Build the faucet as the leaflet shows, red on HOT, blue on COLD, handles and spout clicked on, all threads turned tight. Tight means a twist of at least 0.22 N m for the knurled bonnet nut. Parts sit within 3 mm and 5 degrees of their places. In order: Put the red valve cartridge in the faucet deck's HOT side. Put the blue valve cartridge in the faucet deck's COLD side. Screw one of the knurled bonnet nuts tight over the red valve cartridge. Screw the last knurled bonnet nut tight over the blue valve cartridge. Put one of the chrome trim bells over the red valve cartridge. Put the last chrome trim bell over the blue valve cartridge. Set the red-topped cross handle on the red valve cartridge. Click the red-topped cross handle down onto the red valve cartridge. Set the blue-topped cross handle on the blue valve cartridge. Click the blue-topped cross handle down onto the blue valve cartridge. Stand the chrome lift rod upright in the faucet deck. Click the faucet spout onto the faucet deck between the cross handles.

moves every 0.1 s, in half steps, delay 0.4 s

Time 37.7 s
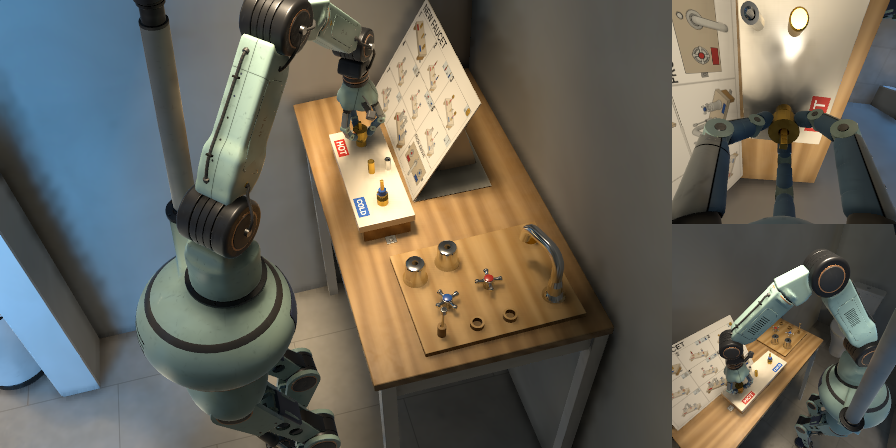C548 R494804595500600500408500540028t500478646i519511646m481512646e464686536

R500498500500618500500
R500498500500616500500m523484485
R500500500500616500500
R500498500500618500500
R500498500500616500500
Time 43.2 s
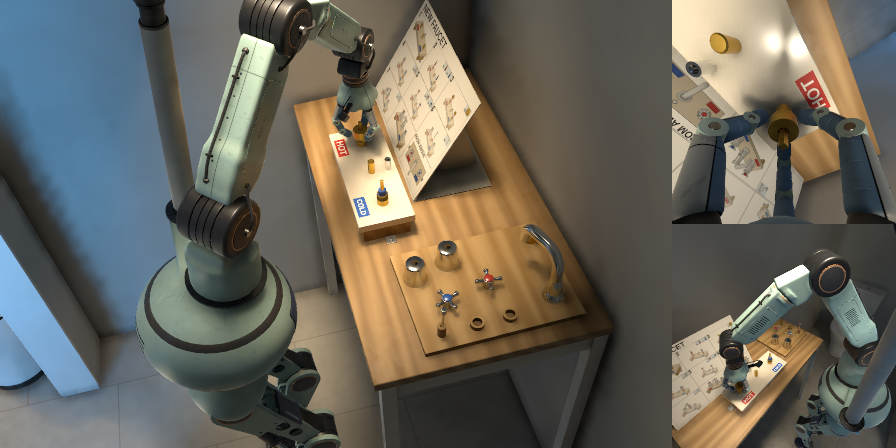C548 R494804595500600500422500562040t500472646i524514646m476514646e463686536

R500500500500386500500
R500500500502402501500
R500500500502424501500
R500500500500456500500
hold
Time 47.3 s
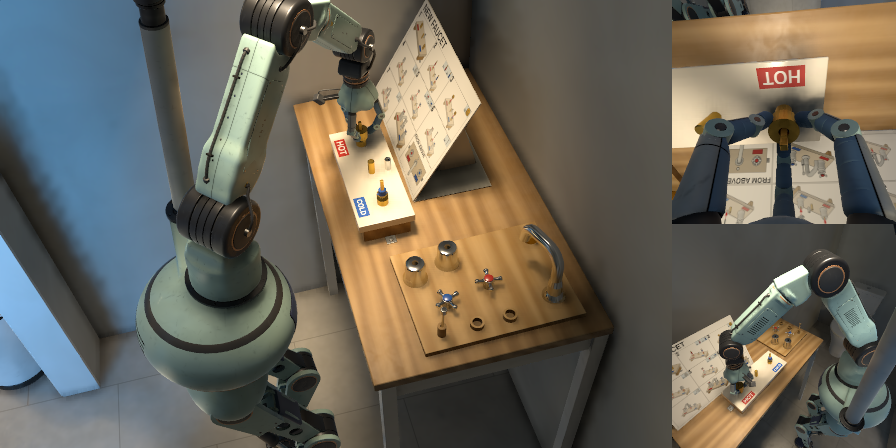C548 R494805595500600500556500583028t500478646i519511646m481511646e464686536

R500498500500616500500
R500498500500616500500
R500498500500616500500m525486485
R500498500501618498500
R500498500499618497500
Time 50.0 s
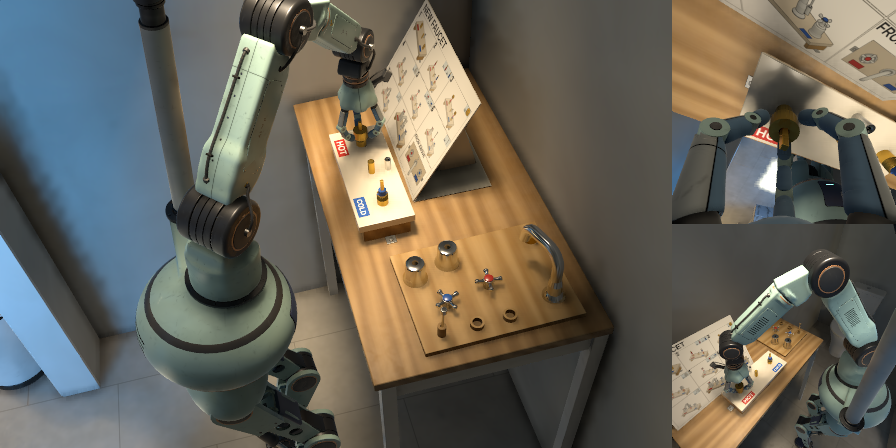C548 R494805595500600500535500406039t500473646i524514646m477514646e464686536

R500500500502382501500
R500500500500382500500
R500500500500382500500
R500500500500380500500
R500500500500382500500
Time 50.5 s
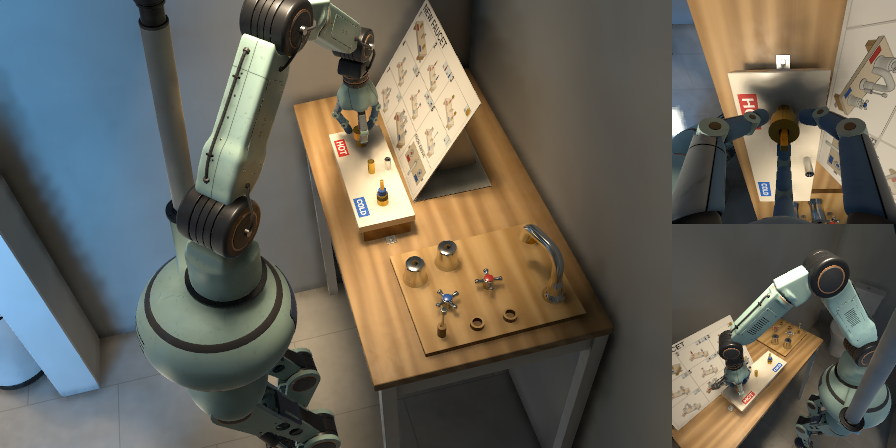C548 R494805595500600500599500489040t500472646i524514646m476514646e464686536

R500500500499382502500
R500500500499382502500
R500500500500386500500
R500500500500400500500
R500500500500422500500
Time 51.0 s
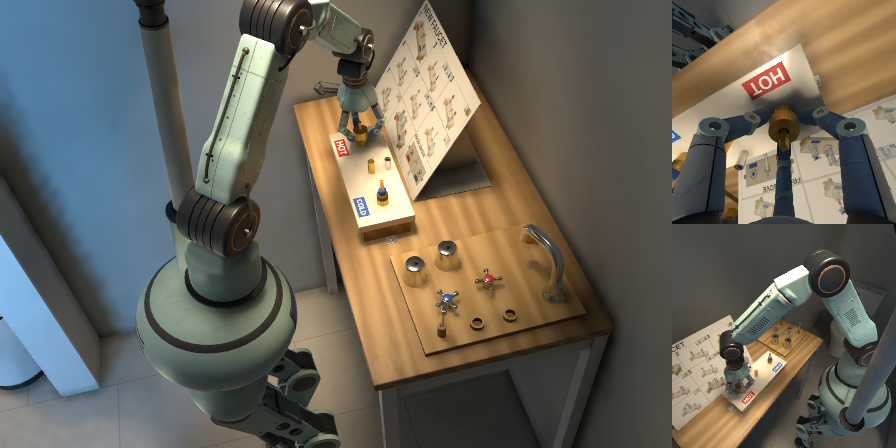C548 R494805595500600500554500584040t500472646i524514646m476514646e464686536

R500500500500456500500
R500500500500486500500
hold
hold
R500500500500500500500t500505500i496498500m504498500
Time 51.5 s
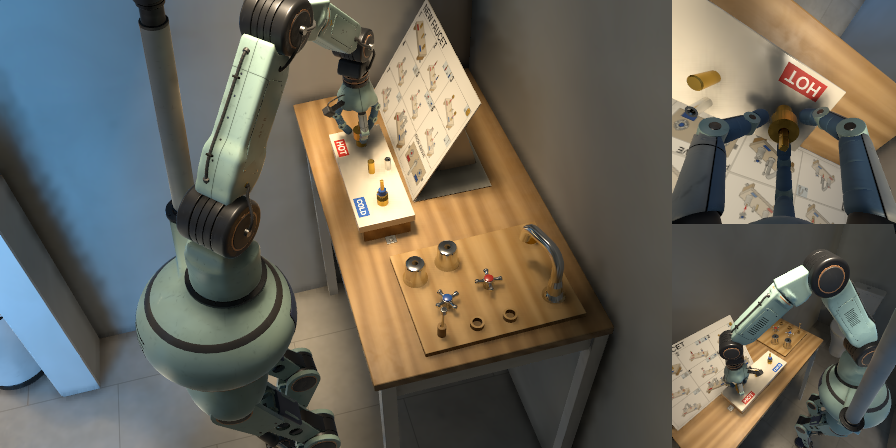C548 R494805595500600500468500595040t500472646i524514646m476514646e464686536

hold
Rm504498500
Rt500502500i496498500m504498500
Rt500499500i496498500m499500500
Rt500504498i496498498m504497498
Rt500512495i487492493m514492493
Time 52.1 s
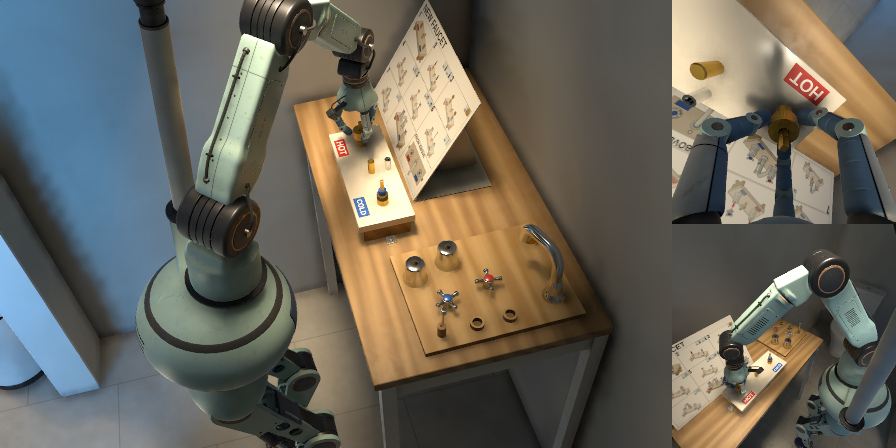C548 R494805595500600500466500594034t500475647i522512646m478513646e464686536

Rt500517493i482489490m520489490
R502500501500516500500
R500498500500546500500
R500498500500576500500m517489491
R500500500500600500500i482491491m516487491
R500498500500614500500t500516493i480491490m517486490
R500498500500616500500t500518492i478490488m520485488
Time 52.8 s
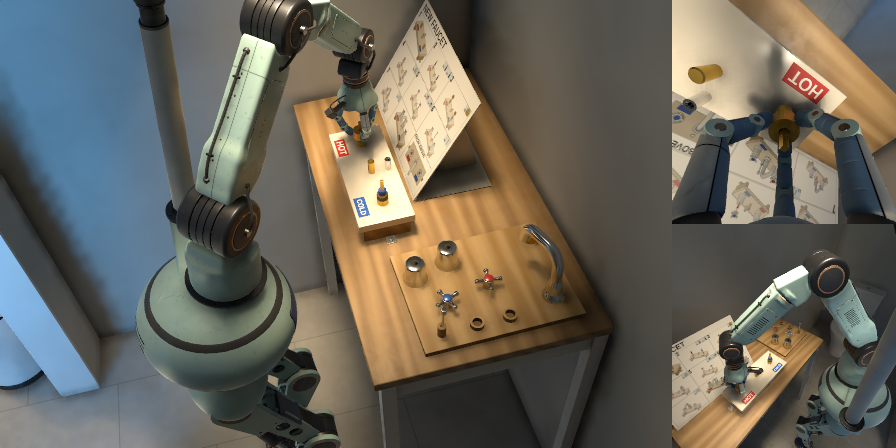C548 R494805595500600500481500598029t500477646i520510646m481513646e464686536

R500500500500616500500t500520491i475488486m522484486
R500498500500618500500t500521490i474487485m523483485
R500498500498618499500
R500500500498618499500i475488485
R500498500501608498500
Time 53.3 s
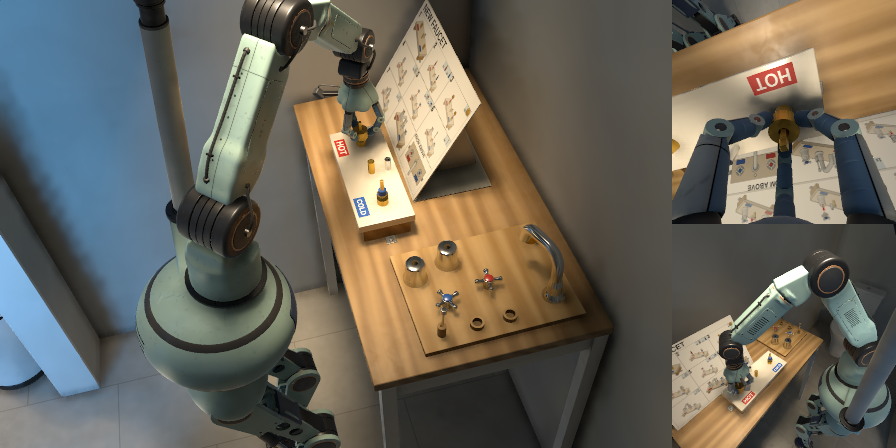C548 R494805595500600500574500567029t500478646i519510646m481512646e464686536

R500498500501594498500t500515493i481492490m517486490
R500500500500580500500i480493490m516485490
R500498500500568500500t500517492i476494488m517481488
R500498500500558500500t500519491i473494486m519477486
R500498500500550500500t500520490i471495485m519475485
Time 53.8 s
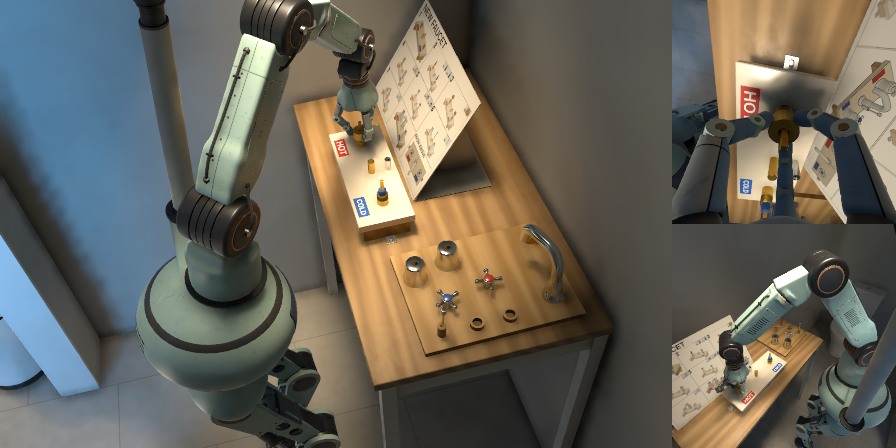C548 R494805595500600500598500479028t500478646i520509646m482514646e464686536

R500498500500536500500i471496485m518473484
Ri472500486m517471484
R499498497500506500500
R499498497i471503487m517471484
hold
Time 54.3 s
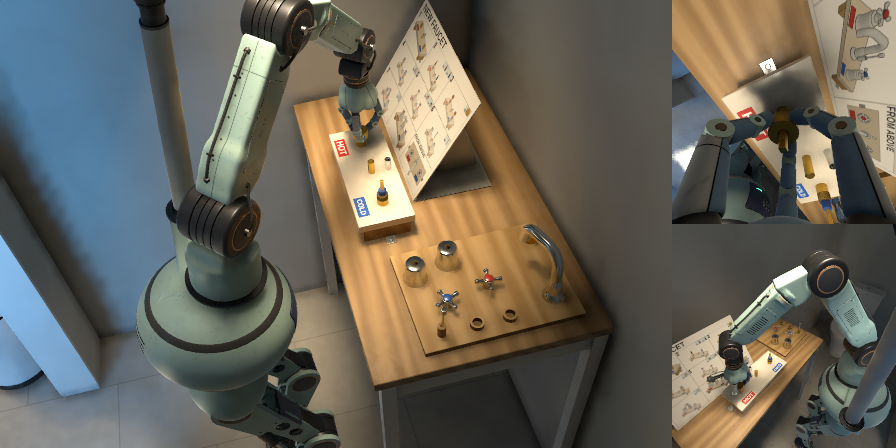C548 R495805596500600500571500429028t500478646i520504645m484518646e464687536

Rt500510496i484501494m511485493
Rt500499500i500499500m501501500
R499496497t500498500i502501500m499502500
R499494497t500496500i503502500m497502500
R498482499t500493500i505507500m493501500
R500462500t500492500i506508500m493500500
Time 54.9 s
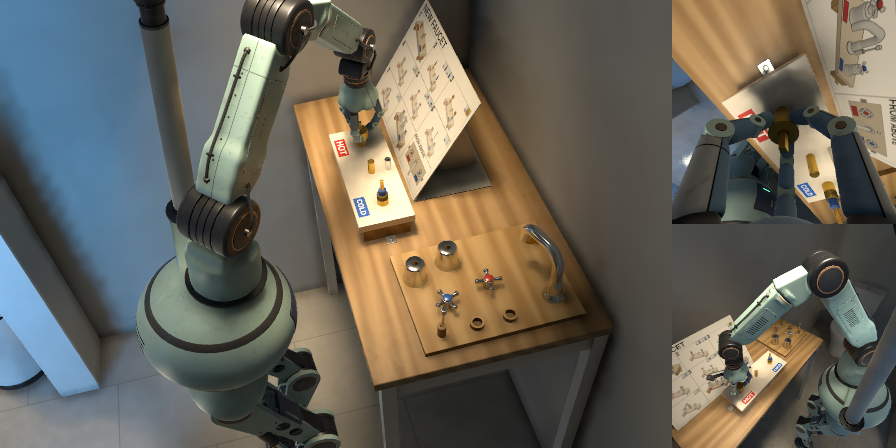C548 R494805596500600500569500428028t500478646i521504645m482516646e464687536

R508446493504496495500t500495500i504510501m494499500
R522438479513490491500i501507501m497498500
R545446459522480481500
R573464436527470469500m499499500
R591480420526462461500
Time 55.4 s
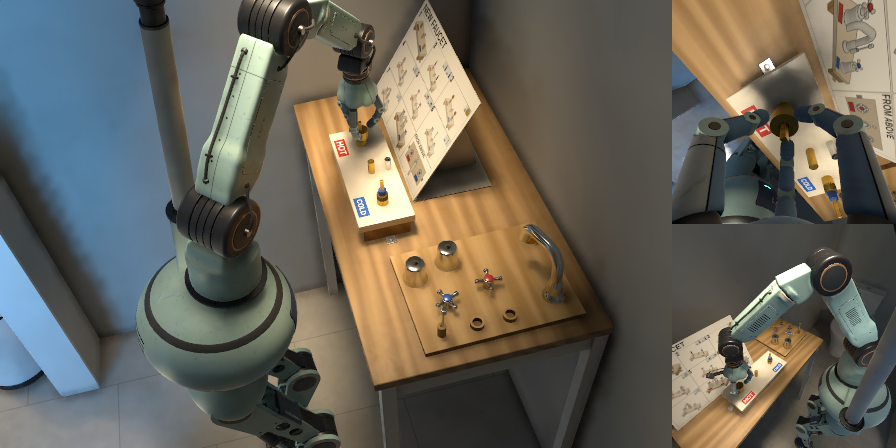C548 R495799595500600501569500428044t500469646i527510645m476518646e462683532

R597492417516460459500
R599502417502462461500
R598510419491464467500
R601514418481464474500
R603518419476464480500
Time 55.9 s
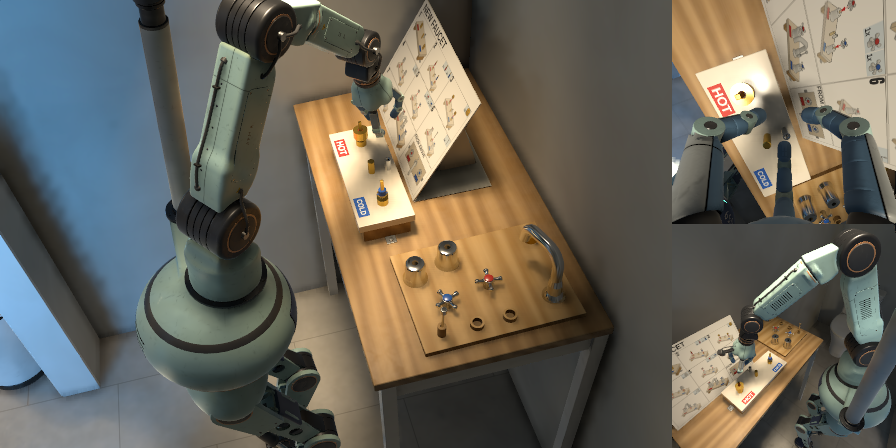C548 R513788580522595524585494448046t500469646i527515646m474516646e458673512

R603520419475464482500
R603526417474464484500
R602528421472464489500
R601532423470464499500
R601536423469464510500
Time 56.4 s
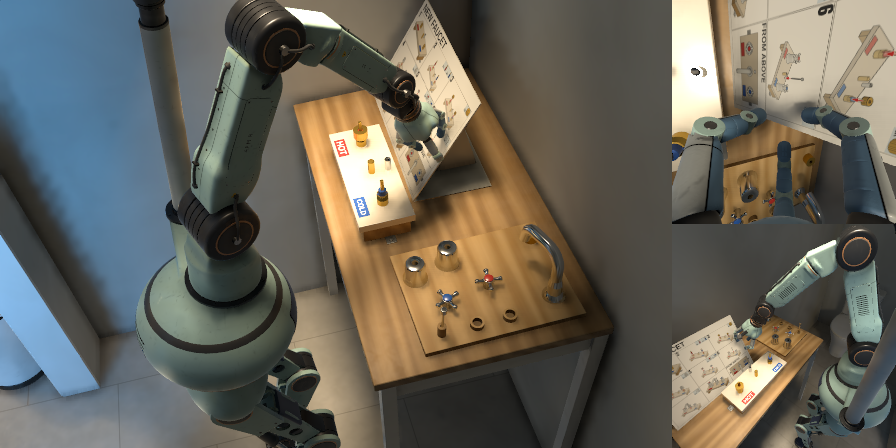C548 R540791558536590524593467482046t500469646i527515646m473516646e466675508

R600540425469464521500
R598544428472464529500
R591550436477466536500
R569550450485474533500
R544548467491482525500
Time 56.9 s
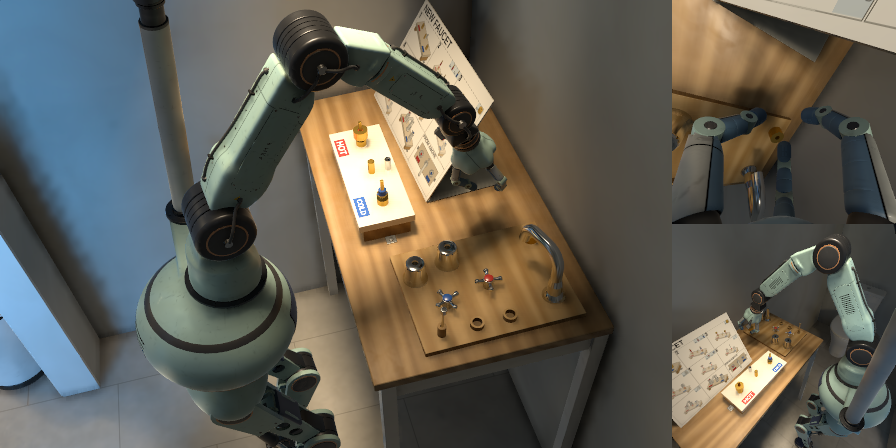C548 R567800536530595512592468524046t500469646i527515646m473516646e487688507

R523534482496490514500
R509516495
hold
hold
hold
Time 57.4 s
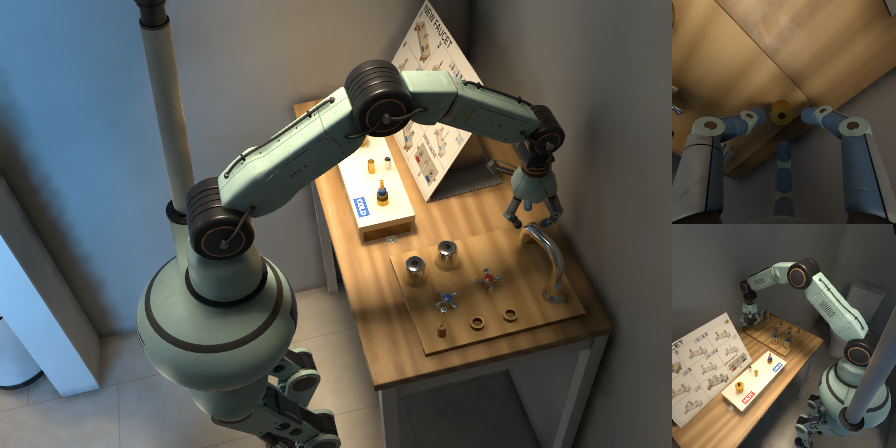C548 R585813522500600501587499550046t500469646i527515646m473516646e508713506

R500508500
R498518499498500499500
R498528499
R497532501
R499530502
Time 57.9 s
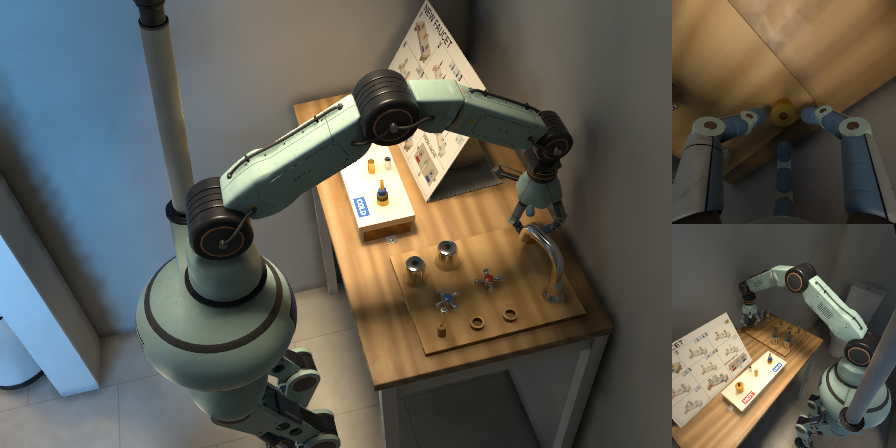C548 R585814522500600501587500550046t500469646i527515646m473516646e509714506

R500522500
R500512500
hold
hold
hold
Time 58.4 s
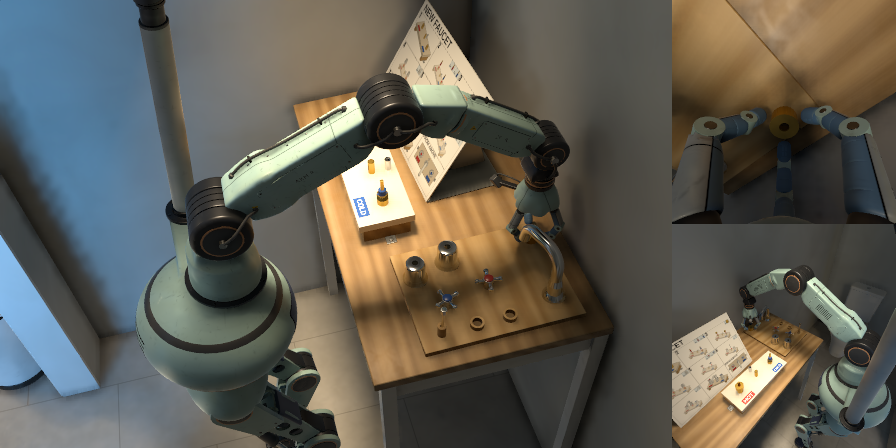C548 R585821522500600500587500550046t500469646i527515646m473516646e510717506

Rt500504500i496498500m503498500
hold
Rm503498500
Rt500504500i496498500m504498500
Ri496498500m504498500
Rt500503500i496498500m503498500
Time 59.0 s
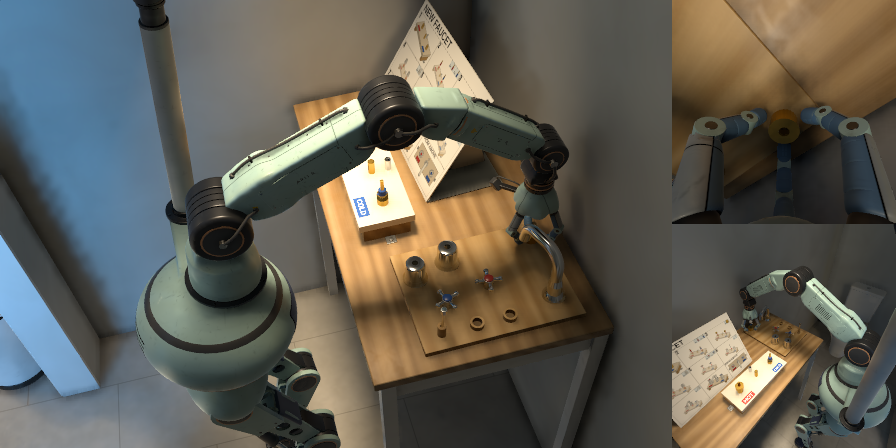C548 R585822522500600500587500550043t500471646i526515646m474515646e510717506

Rt500503500i496498500m504498500
Rt500504501i501500500m504498500
Rt500503499i495497498m505497498
Rt500510496i485491493m514492493
Rt500514493i479488489m518489490
hold
R497488501500498500500i481489490
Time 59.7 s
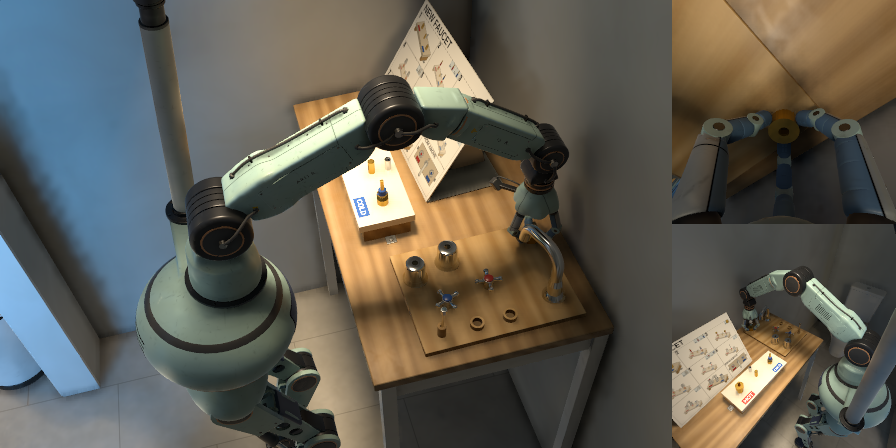C548 R585822522500600500587500550032t500476647i521512647m480512647e510717506

R492466503500490500500i482489490
R472446509500470500500
R447438515500442500500
R427436522499418502500t500515493i480488488m520489489
R414442525499406502500t500517491i477486486m522488487
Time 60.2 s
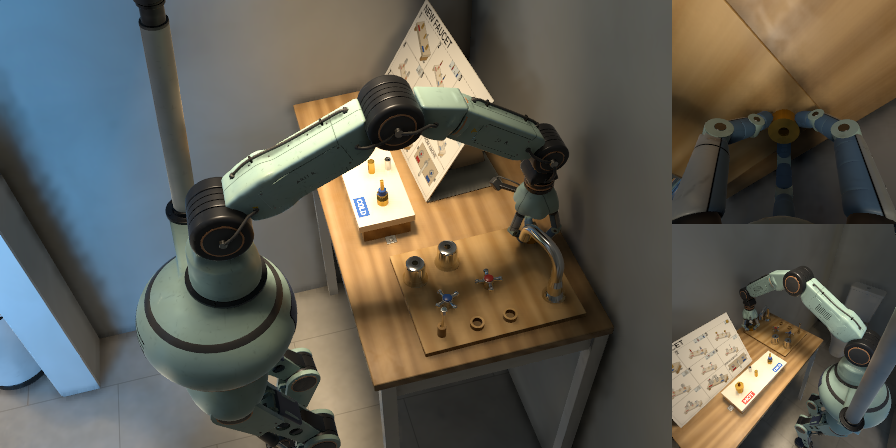C548 R585820522500600500586500551029t500477646i519511646m481511646e509715506

R409448527501400503500t500519490i475485484m524486485
R407452526501398503500
R409456527499398502500
R409460527499396502500
R409464527499396502500
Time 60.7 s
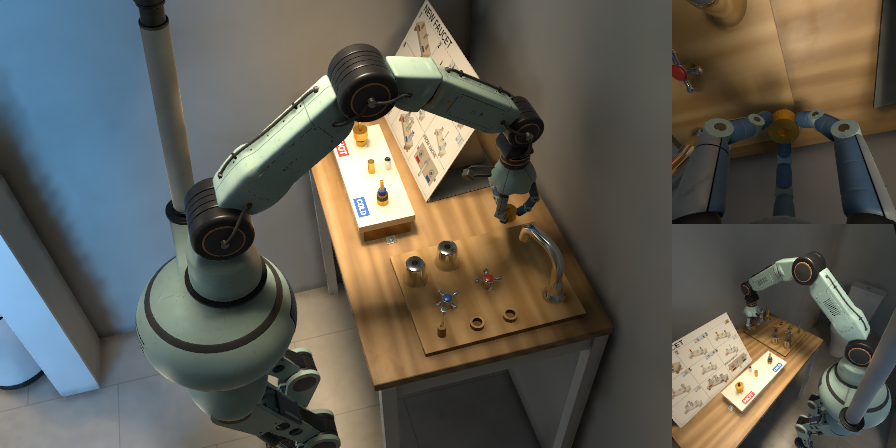C548 R567805527501600500535500594029t500477646i519511646m481511646e494694507

R409466527501398503500
R409468527501398503500
R411472528499398502500
R411476528499398502500
R411480528501398503500
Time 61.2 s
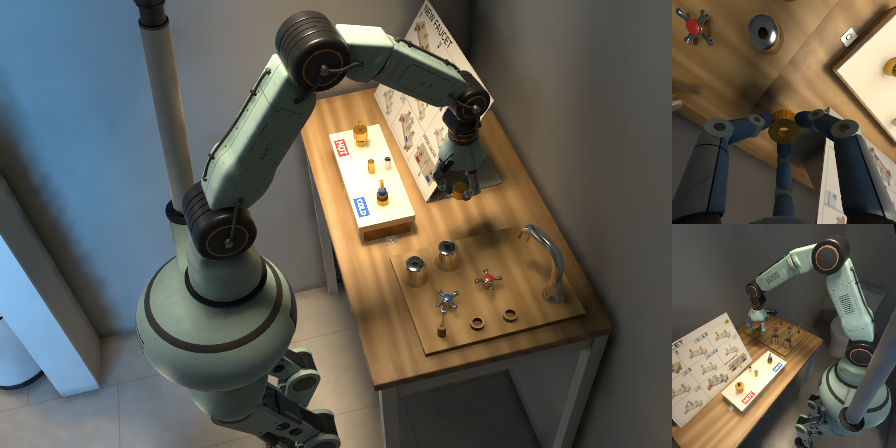C548 R542794535501600500442501582028t500478645i519511646m481511645e475679507

R414486525501402503500
R422496522499414502500
R439508518499432502500
R458520514501452503500
R477520507502472501500
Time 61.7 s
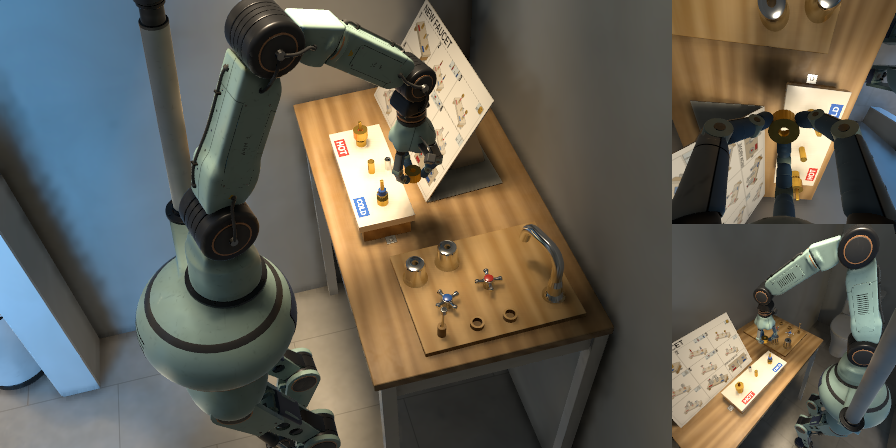C548 R517787542500600500400500499028t500478645i519511646m481511646e458671504

hold
Ri476484485m524487486
hold
hold
R503508499
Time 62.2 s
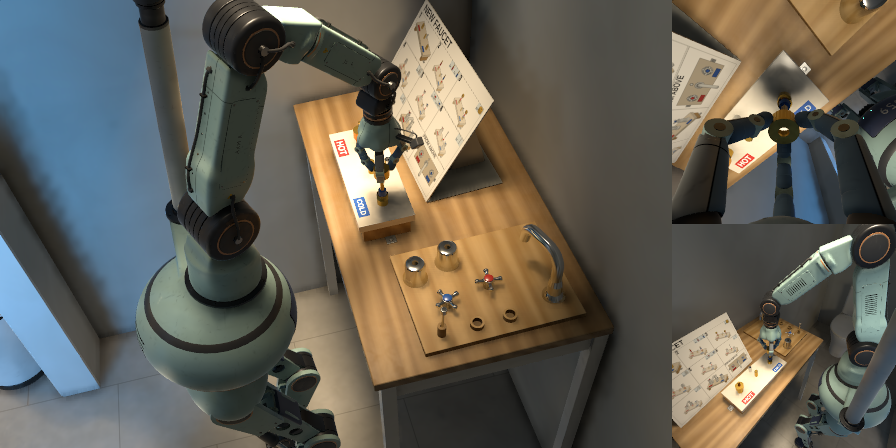C548 R505790546500600500412500453028t500478645i519511646m481511646e455670504

R503516497499500502500
R503526499
R500536500
R498542499
R500542500
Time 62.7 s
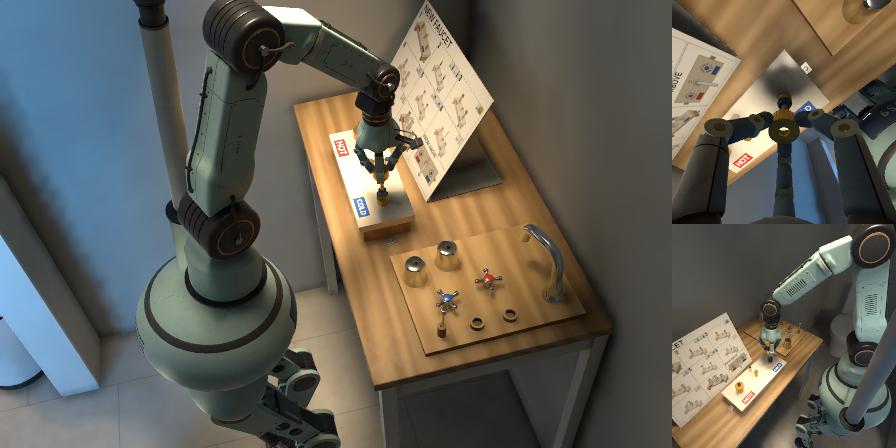C548 R505791545500600500412500453028t500478645i519511646m482511645e456671505

R500536500
R500528500501506498500
R500514500501530498500
R500504500500560500500
R502504501500590500500
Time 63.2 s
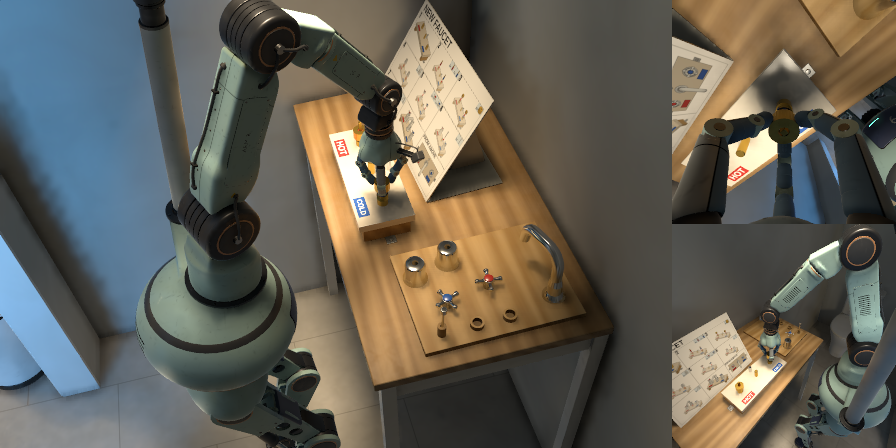C548 R506802545499600500412499453028t500478645i519511646m482511645e462674509

R502502501500610500500
R500502500498618499500
R500504500498618499500
R500502500500618500500
R500502500500618500500i474485484m522485486
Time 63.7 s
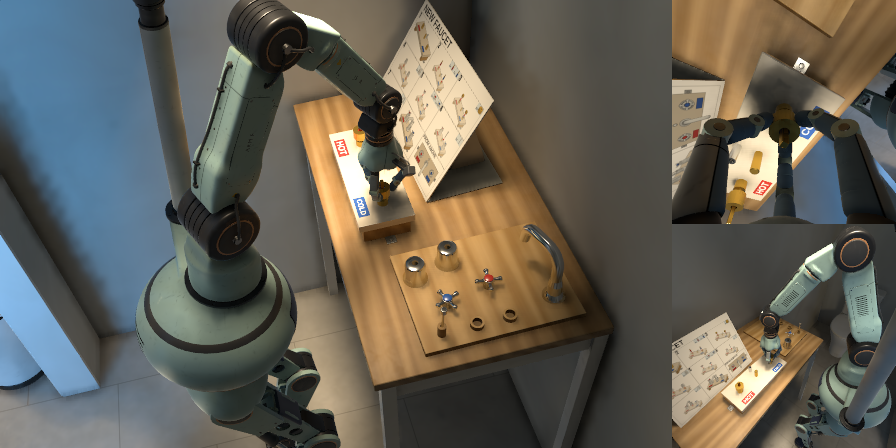C548 R505804545500600500400500503028t500478645i520511646m482512645e463674510

R500504500500618500500
R500502500500618500500
R500502500500620500500
R500502500498620499500
R500502500498618499500
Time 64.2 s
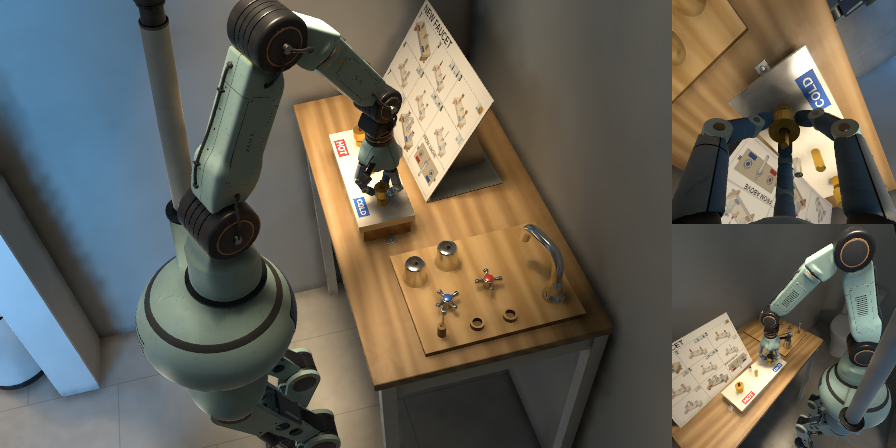C548 R506804545500600500457500590028t500478645i520511646m482512645e463674510

R500502500500616500500
R500502500500618500500
R499502502500620500500
R499502502500618500500
R499502502500618500500
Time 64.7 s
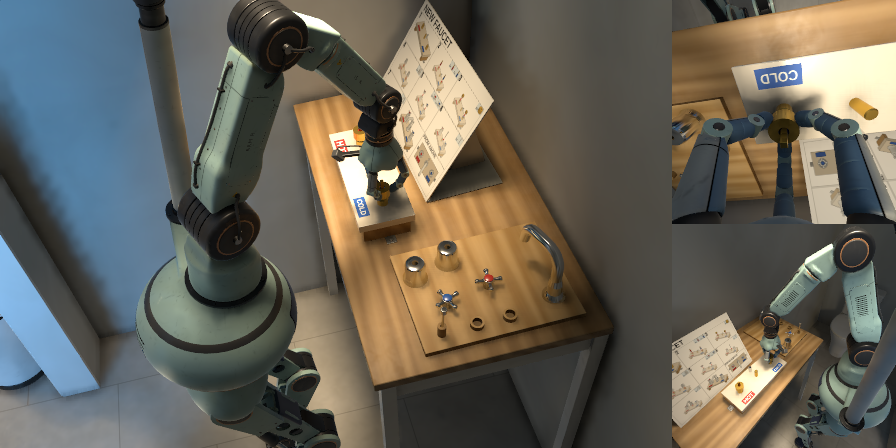C548 R506804545500600499561500579028t500477645i520511646m482511645e463675510

R499502502498618499500
R501502503498620499500
R501502503498618499500
R501502503500618500500
R501502503500618500500
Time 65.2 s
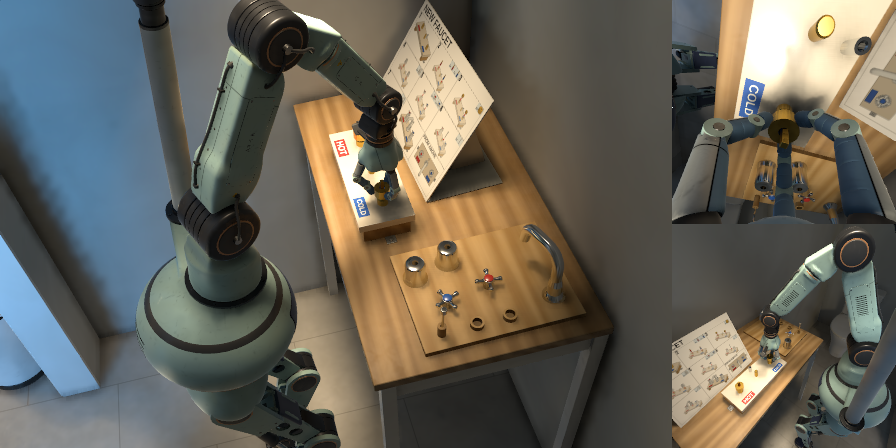C548 R505804545499600500598501481028t500478645i519511646m482511645e463675510

R501502503498618499500
R501502503498620499500
R502502501498616499500
R502502501498600499500
R502502501500578500500
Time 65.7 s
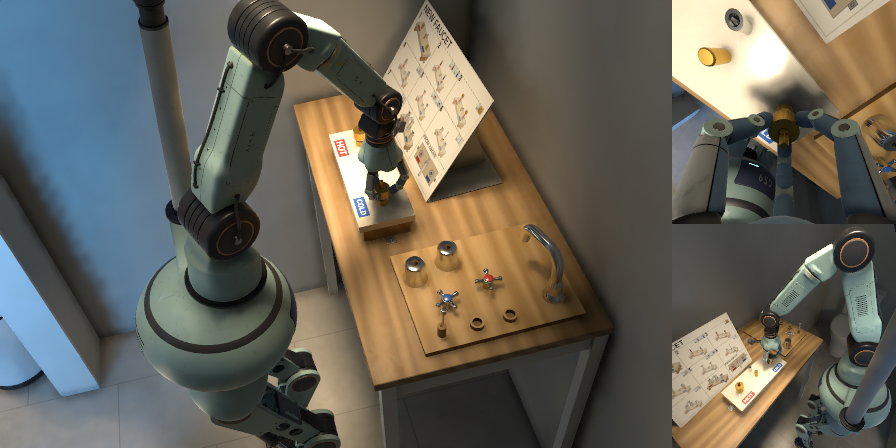C548 R505804545499600500528500404028t500478645i519511646m482511645e463675510

R502502501500546500500
hold
hold
hold
R502502501500498500500t500509496i486492493m512492494
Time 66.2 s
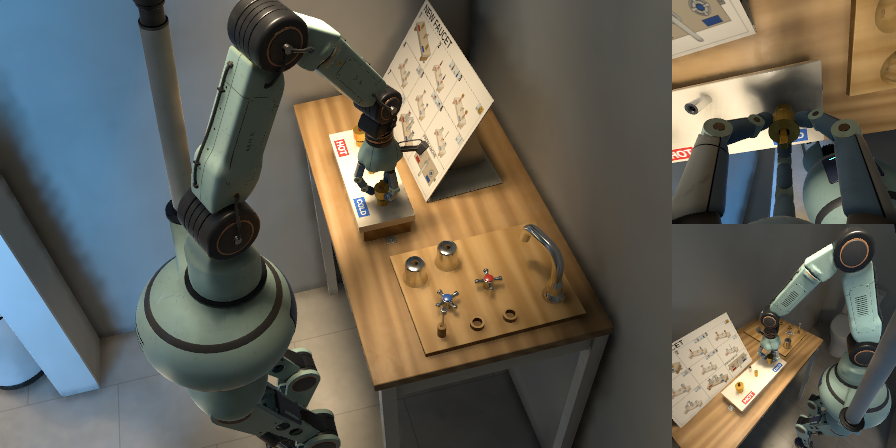C548 R505804545499600500443500418028t500478645i519511646m482511645e463675510

R502502501500496500500t500501500i499500500m501500500
R502502501500492500500t500498500i502501500m498501500
R502502501500486500500t500497500i502501500m498501500
R500502500500464500500
R500502500500438500500
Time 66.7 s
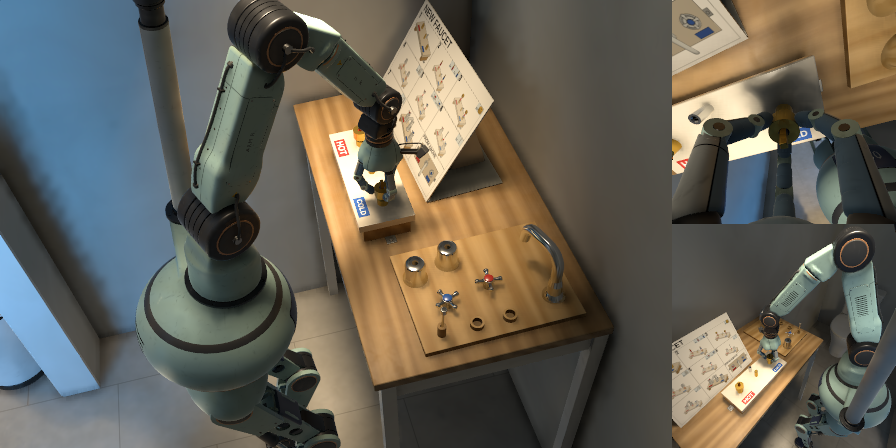C548 R505804545500600500442500419030t500477645i520512646m481512646e463675510

R500500500500412500500t500501500
R502498501502394501500
R500498500502386501500
R500500500502384501500
R500500500500384500500
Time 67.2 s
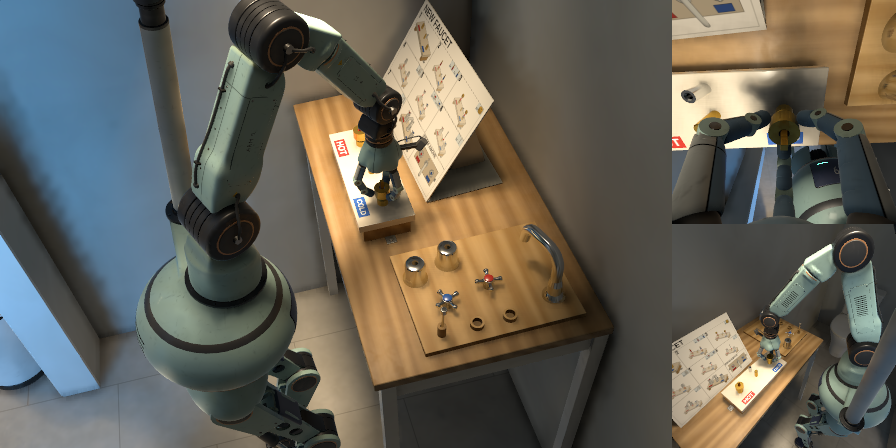C548 R505805545500600499484499401035t500474645i522513646m479513646e464675510

R500500500500384500500
R500500500502384501500
R500500500502384501500
R502498501500386500500
R500498500500384500500
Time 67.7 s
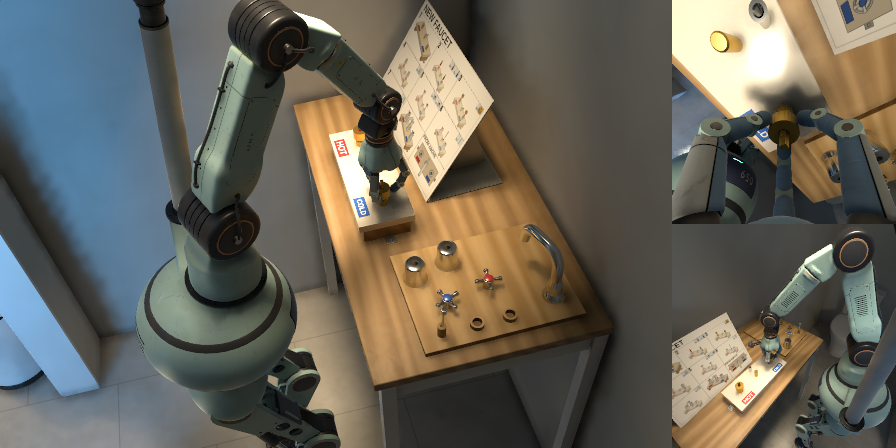C548 R505805545500600500579500439034t500475645i522513646m478513646e463675510

R500500500500384500500
R500500500500384500500
R500500500499384502500
R500500500501386503500
R502500501502386501500
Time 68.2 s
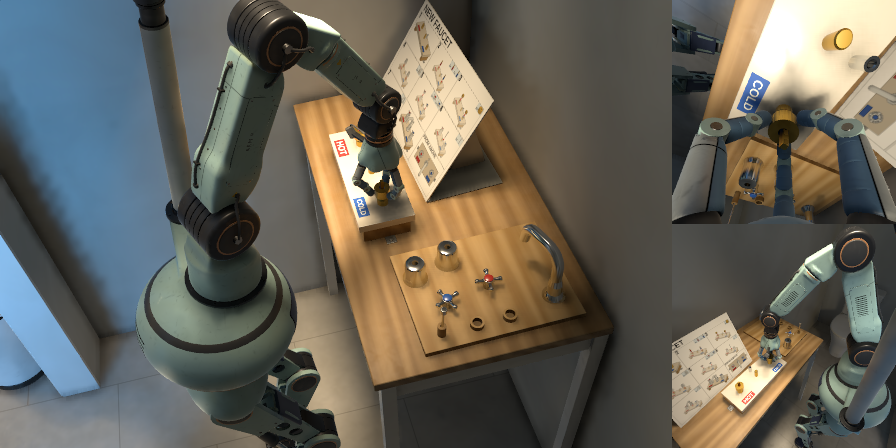C548 R505804545500600500591500542034t500475645i522513646m478513646e463674510

R502500501500384500500
R500500500500384500500t500501499
R500500500500384500500
R500500500500386500500
R500500500502384501500t500501500
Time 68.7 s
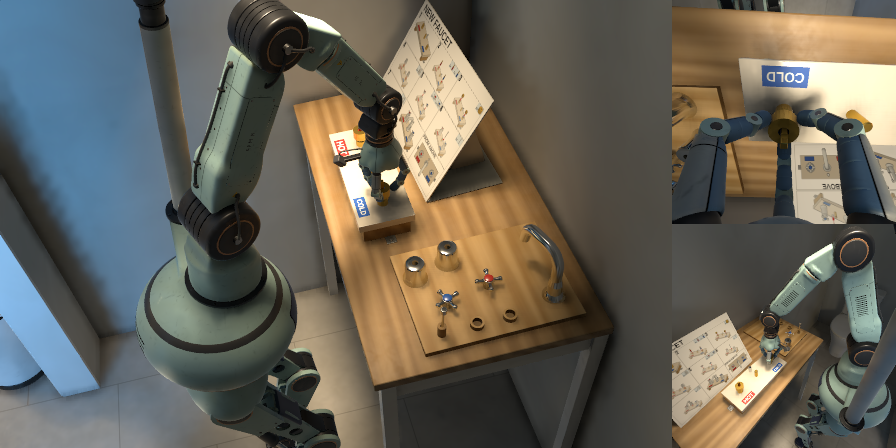C548 R506804545500600500505500600034t500475645i522513646m478513646e463675510

R500500500502384501500t500501500
R500498500500384500500
R500498500500384500500
R500500500500386500500
R500500500500402500500
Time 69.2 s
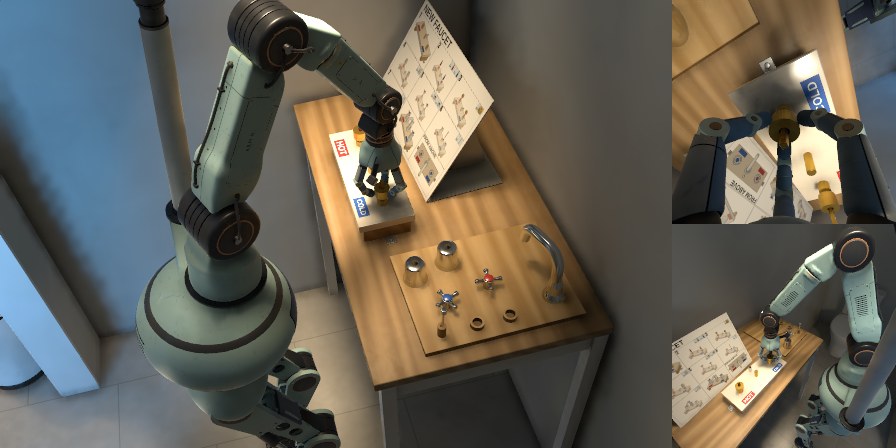C548 R506804545500600500414500551034t500476645i522513646m478513646e463675510

R500500500500424500500
R500500500502456501500t500499500
hold
hold
hold
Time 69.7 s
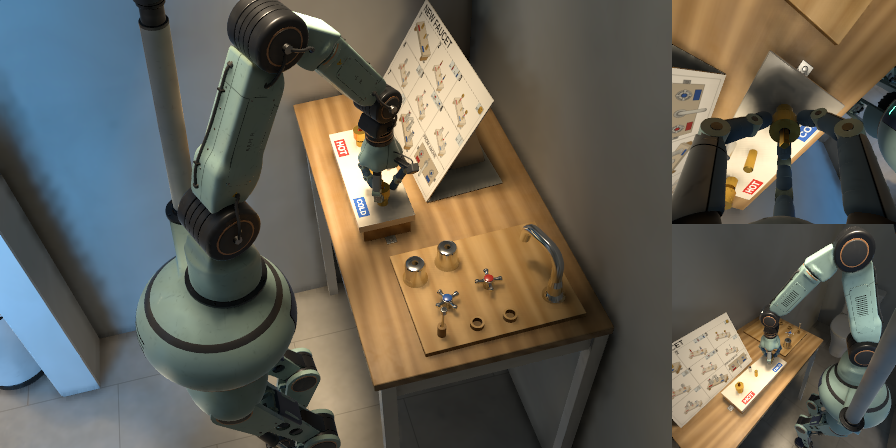C548 R506804545500600500406500465034t500476645i522513646m478513646e463675510

Rt500501502i497498501m503498501
hold
hold
Rt500504501i501500500m499501500
Rt500501500i498499499m502499499
Rt500508497i488493495m512493495
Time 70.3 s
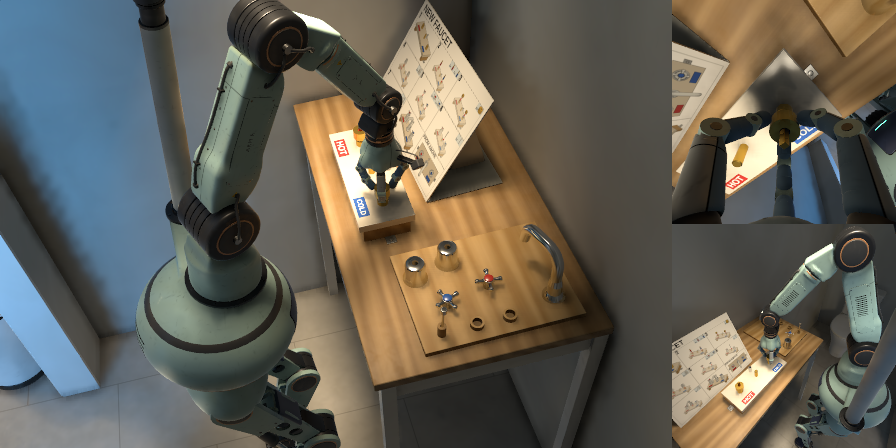C548 R505804545500600500411500454033t500476646i521512647m479512647e463674510

Rt500515492i477487488m522487488
Rt500521489i471483482m528483482
R500500500498516499500m527484483
R500500500498546499500i473484483
R500500500500576500500
R500500500500600500500i473485483
R500500500500612500500
R500500500500616500500
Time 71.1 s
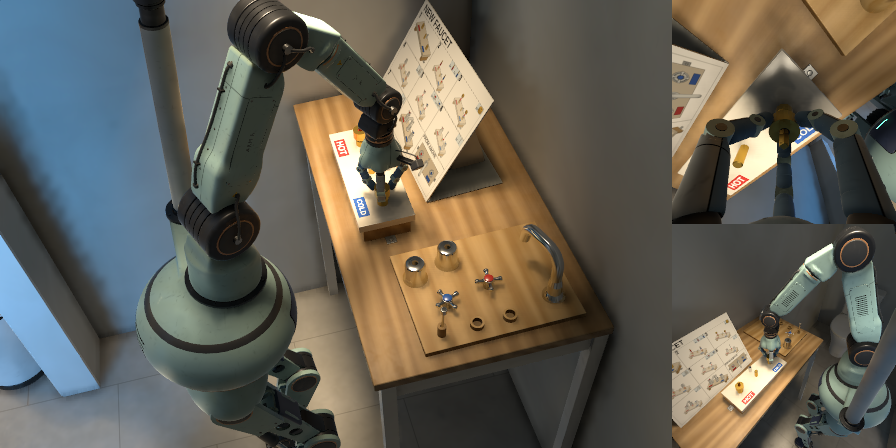C548 R505804545500600500409500458028t500478646i519511647m481511646e463675510

R500500500498616499500
R500500500498618499500
R500500500501618498500
R500500500501616498500
R500500500500616500500
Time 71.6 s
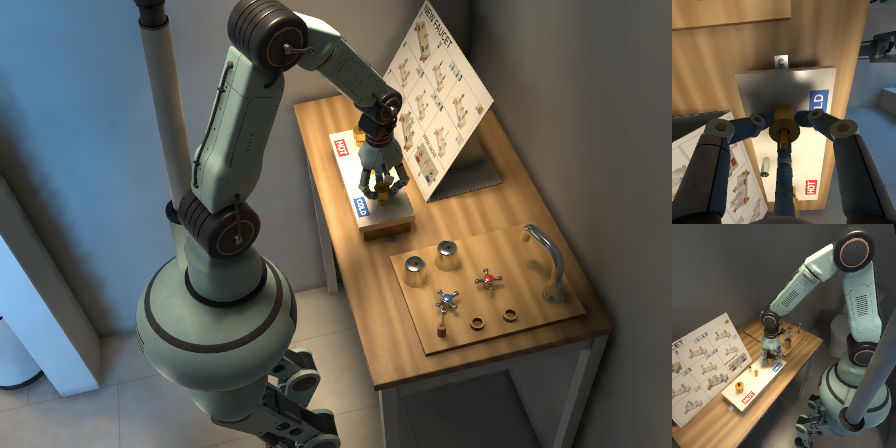C548 R505804545500600500417500556028t500478646i520511647m481511646e463675510

R499500502499618502500
R499500502498618499500
R500500500498618499500
R500500500500616500500
R500500500500616500500
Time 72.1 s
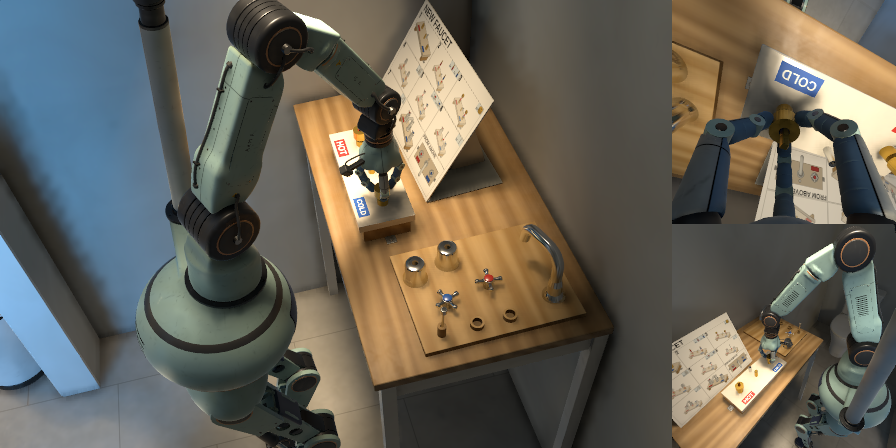C548 R505804545500600500512500599028t500478646i519511646m481511646e463674510

R499500502500616500500
R499500502498618499500
R502500501498618499500
R500500500501618498500
R500500500501616498500
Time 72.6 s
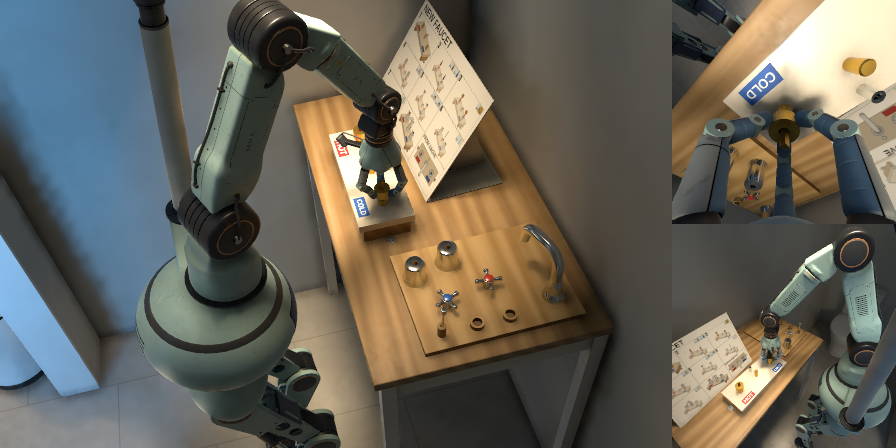C548 R505805545500600500594500534028t500478646i519511646m481511646e463675510

R502500501500616500500
R501500503500618500500
R499500502498618499500
R502500501498616499500
R502500501500618500500
